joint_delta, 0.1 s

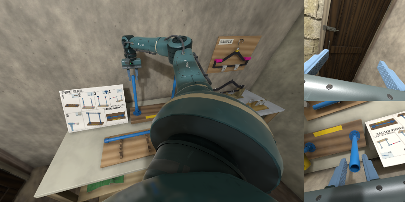R joints -53 120 46 59 -70 90 -140, 488 -552 1163, 0 -1 -100, 75 67 -1, 34. L joints 1 66 48 129 52 -68 -146, 430 471 1386, 98 18 -7, 19 -98 11, 110. Torso joints 497. Base. Head -60 37. Camera 73 -76 1440, 40 -69 -60, -87 -50 0

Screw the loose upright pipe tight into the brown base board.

R496499507499498499245466 B500500500 E501500
